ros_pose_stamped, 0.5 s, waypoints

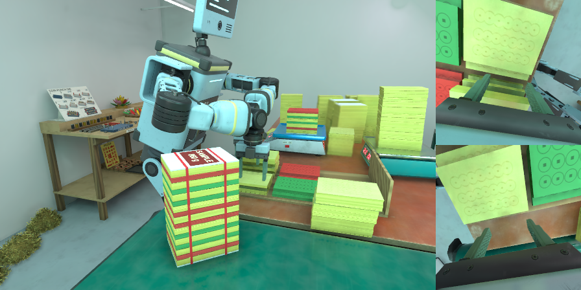R 385 -300 88, 0 -2 -100, 100 -2 0, 76. L 334 -144 89, -1 1 -100, -100 3 1, 75. Base. Camera 567 -1205 464, -31 91 -27, 95 32 -2
right_pose: {position: {x: 0.3848, y: -0.2997, z: 0.0882}, orientation: {x: 0.715, y: 0.699, z: -0.007, w: 0.008}}
right_gripper: {position: 0.0761}
left_pose: {position: {x: 0.3336, y: -0.1441, z: 0.0889}, orientation: {x: -0.698, y: 0.717, z: 0.008, w: 0.002}}
left_gripper: {position: 0.0751}
base: {forward: 0.0000, left: 0.0000, turn_left: 0.000}

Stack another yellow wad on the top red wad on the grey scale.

right_pose: {position: {x: 0.3842, y: -0.2893, z: 0.0528}, orientation: {x: 0.715, y: 0.699, z: -0.007, w: 0.009}}
left_pose: {position: {x: 0.3327, y: -0.1544, z: 0.0536}, orientation: {x: -0.697, y: 0.717, z: 0.007, w: 0.002}}
base: {forward: 0.0001, left: 0.0001, turn_left: 0.000}
